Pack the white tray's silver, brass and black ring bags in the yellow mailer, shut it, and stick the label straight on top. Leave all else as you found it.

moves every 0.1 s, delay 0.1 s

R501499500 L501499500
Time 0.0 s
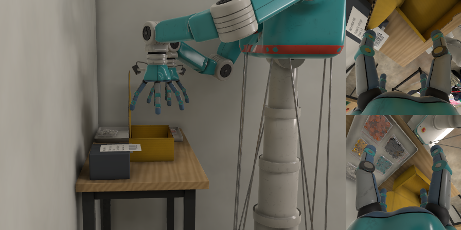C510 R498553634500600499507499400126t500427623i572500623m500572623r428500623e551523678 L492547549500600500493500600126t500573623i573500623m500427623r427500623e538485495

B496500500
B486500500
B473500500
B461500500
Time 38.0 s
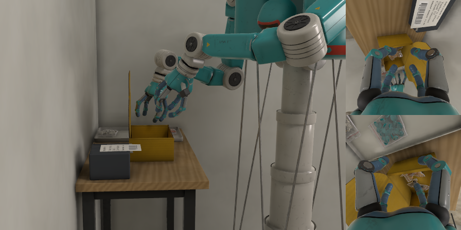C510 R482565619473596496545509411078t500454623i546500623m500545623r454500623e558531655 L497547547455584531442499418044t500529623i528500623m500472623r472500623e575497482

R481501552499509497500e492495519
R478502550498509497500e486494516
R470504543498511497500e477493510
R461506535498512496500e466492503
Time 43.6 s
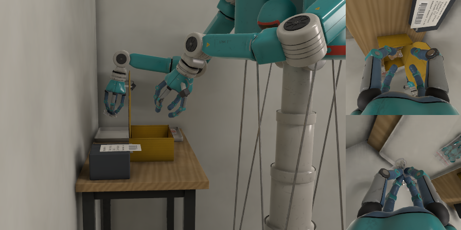C510 R441567657480598498504499400006t500489623i512500625m500508623r494500625e524519661 L497547547455584531442499418044t500529623i528500623m500472623r472500623e575497482

R511496497500498501500
R522495495501496503500
R535493491502493504500
R545491488502491505500
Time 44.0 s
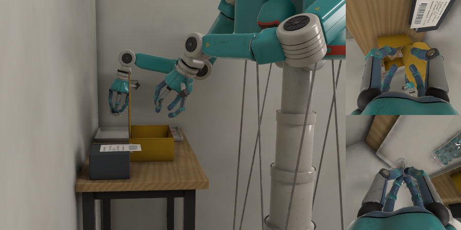C510 R446566656478598498507500400005t500490623i512500625m500508623r494500625e529521662 L497547547455584531442499418044t500529623i528500623m500472623r472500623e575497482

R551490485502490506500r532500474
R550490480502490507500e553513503
R545491471501492506500e545510495
R538493462501493504500e535508490
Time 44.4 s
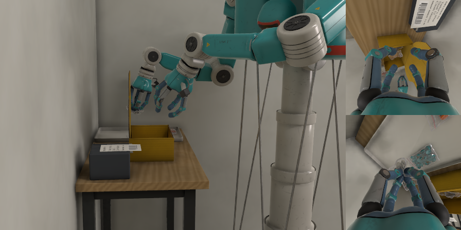C510 R468562648468595498522505402005t500490623i511500625m500508623r494500625e551528665 L497547547455584531442499418044t500529623i528500623m500472623r472500623e575497482

R529496455501494503500e523506484
R522497451501495503500e515506479
R518498448501495503500m500472479e509506477
R515498447500494502500e504505476
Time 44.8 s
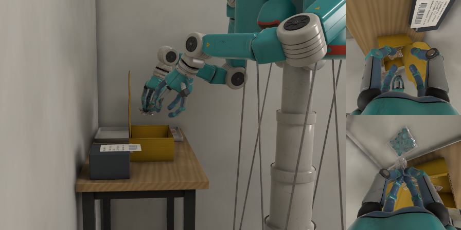C510 R480561628464593497529508405004t500490623i511500625m500508623r494500625e563531659 L497547547455584531442499418044t500529623i528500623m500472623r472500623e575497482

R510499446498492501500
R505500446497491501500
R502502447497490501500t500514490r529500478
R501506451497489498500i465500474
